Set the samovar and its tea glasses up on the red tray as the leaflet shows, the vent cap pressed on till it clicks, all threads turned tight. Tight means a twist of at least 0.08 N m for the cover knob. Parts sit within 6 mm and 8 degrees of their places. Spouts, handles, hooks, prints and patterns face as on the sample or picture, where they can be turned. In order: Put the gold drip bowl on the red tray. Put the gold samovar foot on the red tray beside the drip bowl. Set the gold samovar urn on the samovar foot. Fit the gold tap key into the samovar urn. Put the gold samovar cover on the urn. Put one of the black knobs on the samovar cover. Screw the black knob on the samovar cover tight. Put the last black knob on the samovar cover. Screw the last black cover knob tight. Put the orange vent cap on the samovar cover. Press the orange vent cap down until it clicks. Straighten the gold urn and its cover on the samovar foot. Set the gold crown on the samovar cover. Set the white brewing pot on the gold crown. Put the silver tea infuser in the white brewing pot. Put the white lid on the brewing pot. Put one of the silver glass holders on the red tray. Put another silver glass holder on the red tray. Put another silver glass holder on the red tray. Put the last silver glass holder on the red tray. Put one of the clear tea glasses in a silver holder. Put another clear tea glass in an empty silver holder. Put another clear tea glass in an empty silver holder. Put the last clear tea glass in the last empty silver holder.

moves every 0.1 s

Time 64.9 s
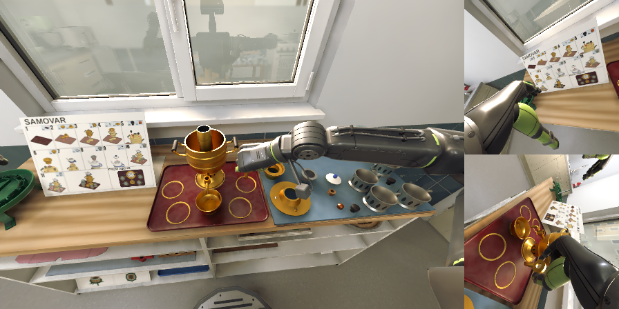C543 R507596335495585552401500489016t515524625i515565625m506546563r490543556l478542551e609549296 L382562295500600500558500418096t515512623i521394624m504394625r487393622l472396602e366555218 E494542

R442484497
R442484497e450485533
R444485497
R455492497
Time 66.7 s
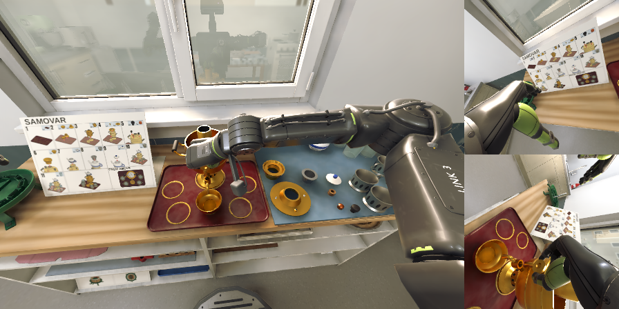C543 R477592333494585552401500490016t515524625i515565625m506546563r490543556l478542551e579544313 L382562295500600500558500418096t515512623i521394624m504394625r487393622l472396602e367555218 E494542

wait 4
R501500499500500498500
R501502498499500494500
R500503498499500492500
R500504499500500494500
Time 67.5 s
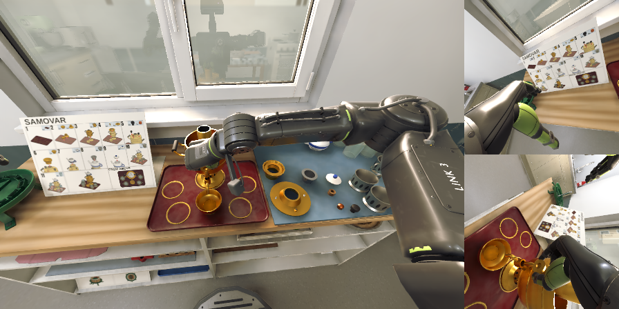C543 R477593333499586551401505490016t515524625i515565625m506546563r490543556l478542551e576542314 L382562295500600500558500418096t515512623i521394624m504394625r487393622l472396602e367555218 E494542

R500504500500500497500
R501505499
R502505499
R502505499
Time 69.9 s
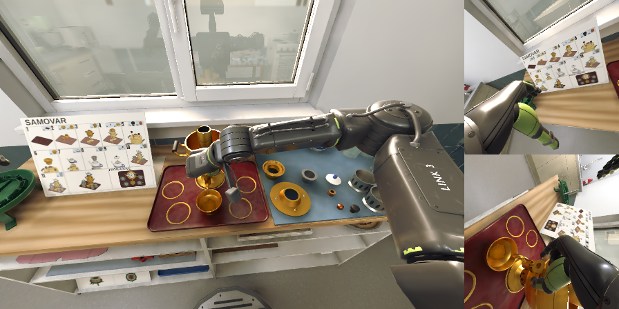C543 R477601333503586551401509490029t515516625i515577625m506544570r490541561l478540555e574545315 L382563295500600500558500418096t515512623i521394624m504394625r487393622l472396602e367555218 E494542

Rr500499505l500500503 Li497500500m500539491r500528499l501515506
Rm500500502r500500502l500500502 Li495500500m501556468r501560478l505546502
Rr500500501 Li495500500m502544454r502557452l507562477
Lm502521461r504531448l506545453
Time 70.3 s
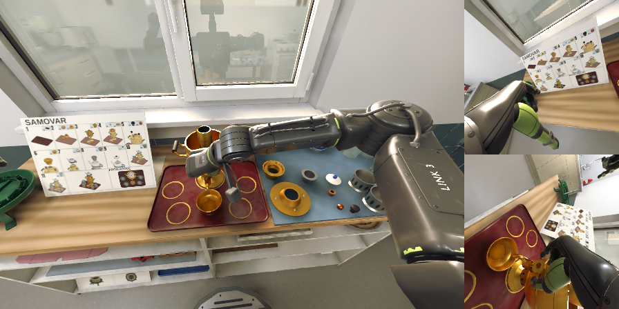C543 R477601333503586551401509490029t515516625i515577625m506544574r490540566l478539559e574545315 L382563295500600500558500418074t515512623i516395624m505452594r489454598l475445602e367555218 E494542

Rl501500501 Lm501505481r502506469l503516461
Lr500500489l500500480
Lm500500498l500499494
R502496499 L504499500t500494502i500512502m500500499l501500497
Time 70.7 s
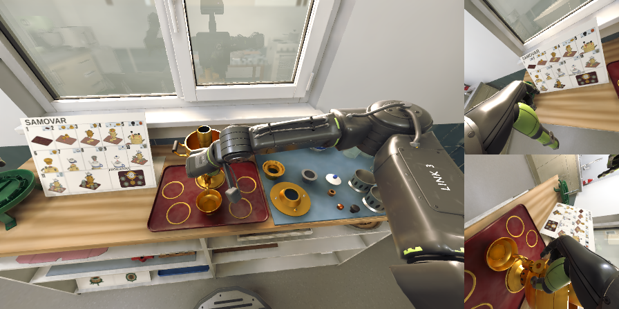C543 R477601333503586551401509490029t515516625i515577625m506543574r490540566l479539559e574545315 L382563295500600500558500418072t515512623i515395624m506457575r490460566l478461561e367555218 E494542

R504486500500501500500 L514501502t500488502i500517502
R509476500499503500500 L527503505500501500500t500489501i500515501
R523475500495510501500 L543505510500503499500t500489500i500511500
R535479500491516501500 L554507513501505499500t500491500i500511500
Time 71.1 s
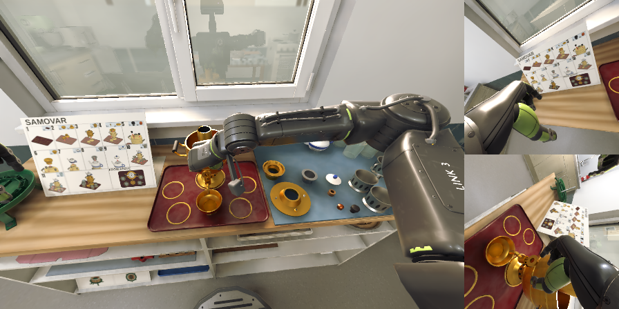C543 R482593333506587548400509496029t515516625i515577625m506544574r490540566l479539559e578541313 L393565298501600500556499417049t515499625i515413626m506457574r490460566l479461560e367554224 E494542

R540486501490520501500e527491487 L560508514501506499500t500490500i500509500
R540492501489521502500e527494486 L562509514501507498500t500490500i500504500
R539499501489522503500e528499486 L561509514501508497500t500491500i500502500
R539503500489522504500 L562509514501509497500t500499499i501506499l500500499e514495554
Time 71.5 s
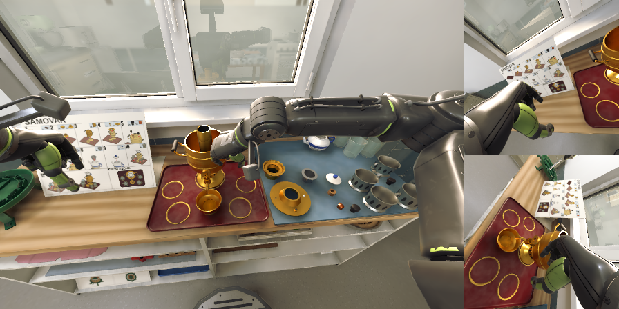C543 R498589333515594530403507525029t515516625i515577625m506544574r490540566l479539559e590539307 L418568304503600501547500412033t515487625i515422626m506457574r490460566l479461560e368549244 E494542

R540507500489522505500 L562509514501509497500t500490499i501515498m500500497r500499498l500500498e522494557
R540509500490522506500 L562509514501508497500t500498500i500503500m500500499r500499500l500500499e525488552
R540510500491522506500 L562508514502508497500i499494501m500500501r500500501l500500501e530481547
R539510500491521507500 L562508513502508497500l500500501e533481544
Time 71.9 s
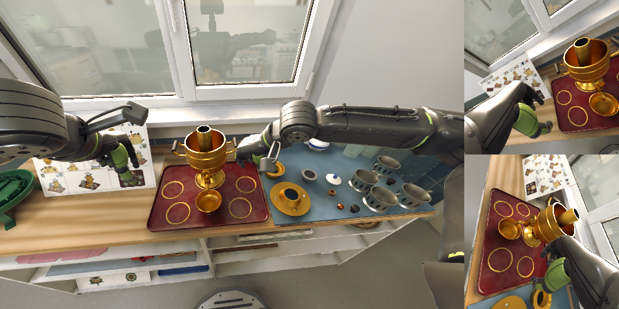C543 R515593333513599510416506554029t515516625i515577625m506544574r490540566l479539559e604543299 L444573311507600502536500407026t515483625i515427625m506457573r490460566l479461559e379545267 E494542

R539512500492521508500 L561509513501508498500e537486544
R538513499493521508500 L560509514501509498500
R538514499493522509500 L561510515501509497500
R538515499494522510500 L560511514501508497500
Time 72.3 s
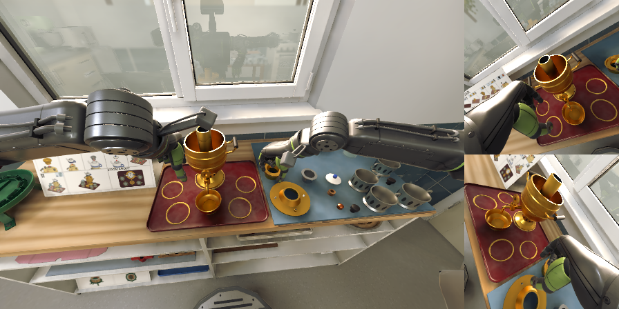C543 R531599333501600496437504577029t515516625i515577625m506544574r490540566l479539559e616549287 L471577318510599502524500403029t515484625i515423626m506457574r490460566l478461560e396541286 E494542

R538515499495522510500 L559512513501508497500
R538515498496521510500 L559514513501508497500e545505526
R537515498497521510500 L558517514501508497500e545507522
R537515498498522511500 L557519514501509497500e544513519
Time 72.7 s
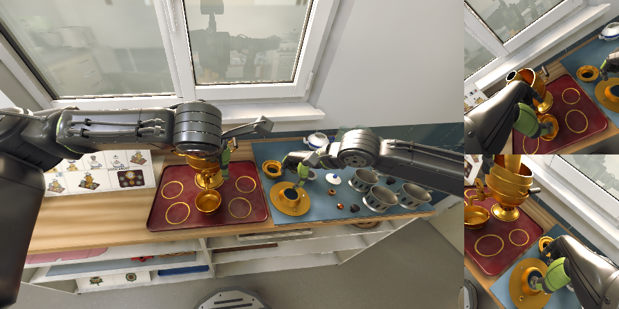C543 R547606333483598491464502593029t515516625i515577625m506544574r490540566l479539559e626555270 L497583325514599501512500401029t515484625i515423626m506457574r490460566l478461560e416543299 E494542

R537514498499522511500 L555523514501509497500e541515515
R537515497499521511500 L553527513501508496500
R539516497500520511500 L551531513501508497500
R540517497501518509500 L546536512501507497500e538532507
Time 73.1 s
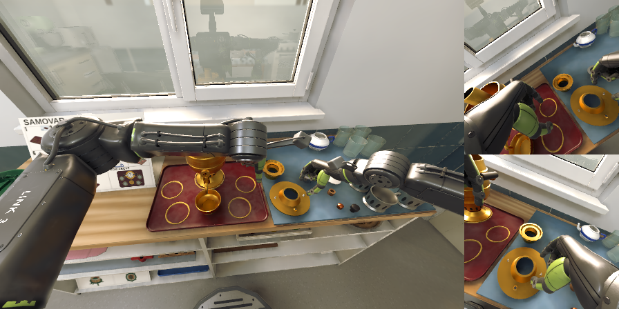C543 R563613333465594498495500600029t515516625i515577625m506544574r490540566l479539559e631558253 L520595331518598500499500400029t515484625i515423626m506457574r490460566l478461560e434550305 E494542

R534519497501512506500 L537545509500506497500e530535503
R523518498501506502500 L525550507500504498500
R510511499500502500500 L512547504
R502501499500500500500 L503536501e505535496
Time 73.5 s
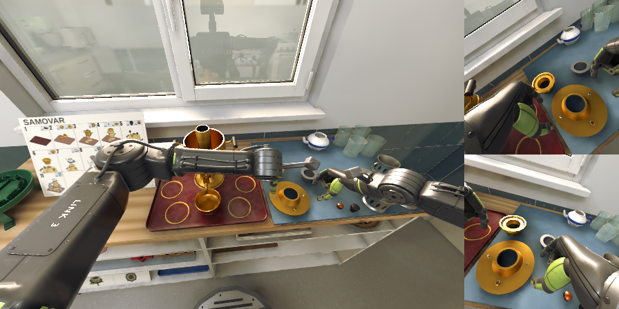C543 R573620333459591503507500600029t515516625i515577625m506544574r490540566l479539559e632559245 L533615335520598498493499400029t515484625i515423626m506457574r490460566l478461560e444564305 E494542

L498521500e501527496
hold
hold
L499499499
hold
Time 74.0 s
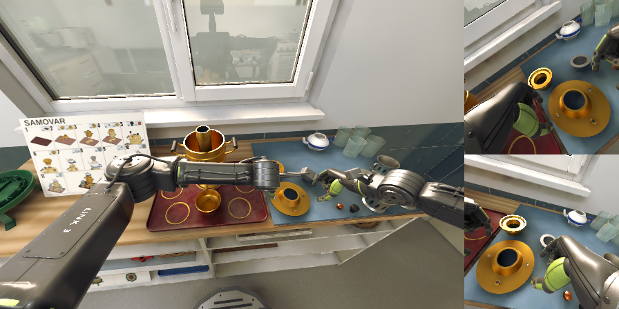C543 R573621333459591503507500600029t515516625i515577625m506544574r490540566l479539559e632559245 L533621335520598498493500400029t515484625i515423626m506457574r490460566l478461560e444572304 E494542

hold
R497498500 L498499499
R496498500 L497499499
hold
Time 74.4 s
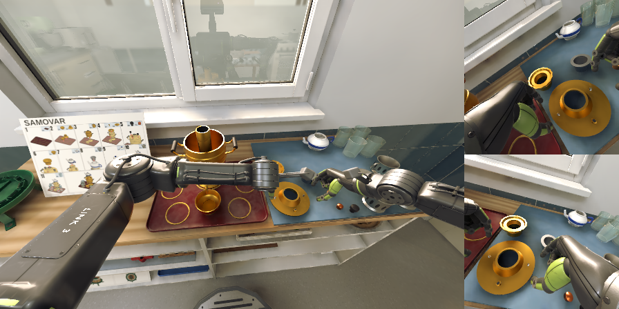C543 R573620333459591503507500600029t515516625i515577625m506544574r490540566l479539559e632559245 L532621335520598499493500400029t515484625i515423626m506457574r490460566l478461560e444572304 E494542

hold
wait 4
R499506498 L498505499
R498512497 L498512499
R498515497 L498516500e501515497
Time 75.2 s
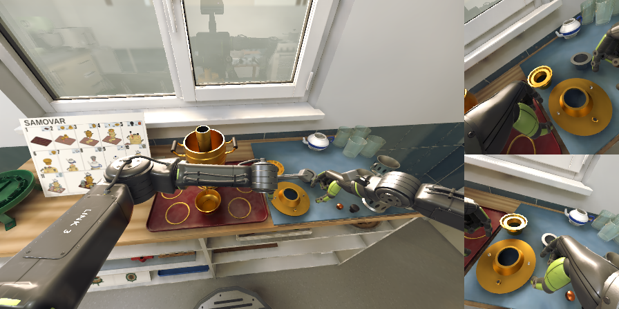C543 R572623333459591503507500600029t515516625i515577625m506544574r490540566l479539559e632559246 L532624335520598498493500400029t515484625i515423626m506457574r490460566l478461560e443573304 E494542

R499517498 L499516500e501521495
R500517499 L499516499e501519495
R499515499 L499515499
R499512499 L499512499
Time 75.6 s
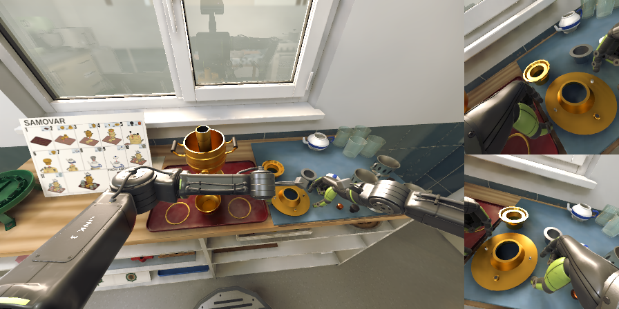C543 R572631333459591503507500600029t515516625i515577625m506544574r490540566l479539559e632559249 L532631335520598498493500400029t515484625i515423626m506457574r490460566l478461560e443580302 E494542

R499508499 L500508499e500512496
R497503499 L501503498e503512496
R495501499 L503501498e506509497
R492501500 L506501499e508506498
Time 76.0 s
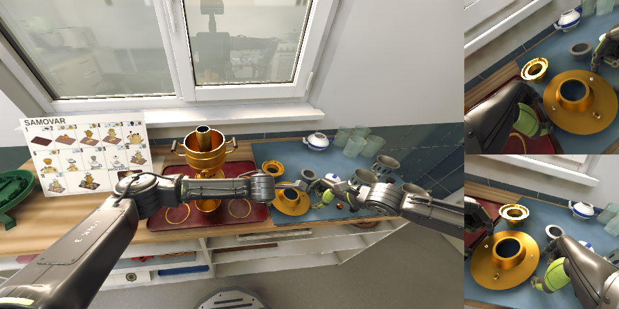C543 R572633333459591503507500600029t514516625i515577625m506544574r490540566l479539559e632559251 L533633335520598499493500400030t515484625i515422626m506457574r490460566l478461560e444584301 E494542

R491501500t501500500 L508501499
R491501500 L509501498
R490501500 L509501498i501501500
R491501499501499501500 L508501497t504498500i502502500
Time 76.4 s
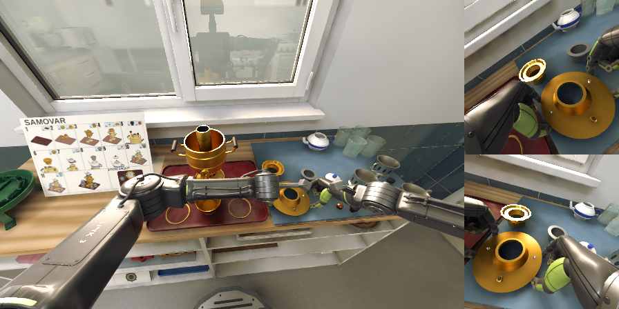C543 R570632333460592503508500600030t513516624i513578625m506544574r490540566l479539559e632560252 L535633336519598499494500400032t511485624i513421626m506457574r490460566l478461560e447585301 E494542

R492501499t503501500i502499500 Lt506498500i503503500
Rt504501500i503498500 Lt506497500
Rt505501500 L506501497t505492500i502507500m500500499r500500499l501500499
R492499499t503504500i502496500 L506499497t505488499i503511499m500500497r500500497l501500497
R492490499t503508500i502492500m500500497r500500498l500500498 L506490497t505485498i503514498
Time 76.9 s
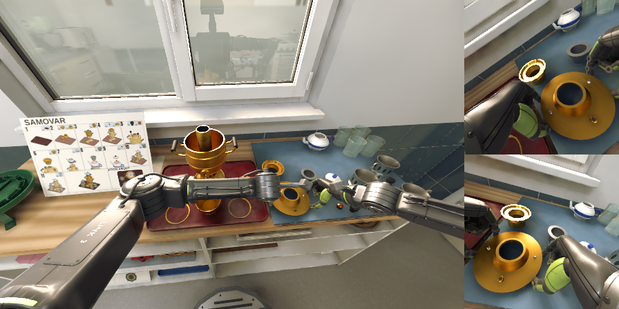C543 R570632333460592503508500600030t512516624i513579625m506544574r490540566l479539559e632560252 L535632336519598499495500400030t510483624i513421625m506456572r490460564l479461558e447585301 E494542

R491478500r500500497 L505478497m500500497r500500497l501500497
R487462500m500500497r500500497l501500497 L501462497t506492499i503510499m500500497r500500497l501499497
R481453500t504505500m500500497r500500497 L495453496t506496500i502506500m500500497r500500497e494474508
R472451500t505504500i502494500m500500497r500500497l500500498 L486450497t506499501i502504500m500500497r500500497l500500498e485466509
